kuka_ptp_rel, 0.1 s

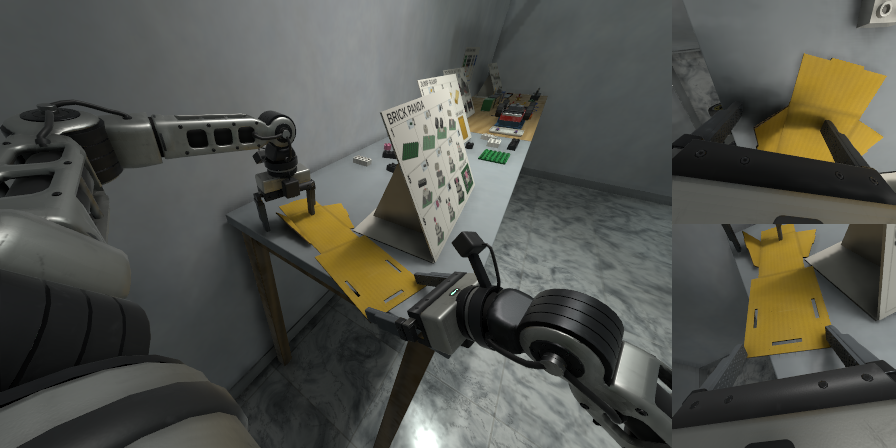R joints 49 18 -63 116 -128 61 6, 374 127 18, 21 79 -58, 97 -25 0, 110. L joints 118 74 -122 92 -83 84 -93, 427 445 14, 2 0 -100, 95 -32 2, 110. Torso joints 255. Base. Head 38 36. Camera 109 54 345, 64 50 -58, 61 -79 0

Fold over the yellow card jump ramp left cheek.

R: PTP_REL {A1 0.03, A2 -0.07, A3 -0.02, A4 -0.14, A5 0.04, A6 0.00, A7 -0.04}
L: PTP_REL {A1 -0.61, A2 -0.53, A3 -0.13, A4 -0.67, A5 0.22, A6 -0.30, A7 -0.24}
L: GRIP(105.7)
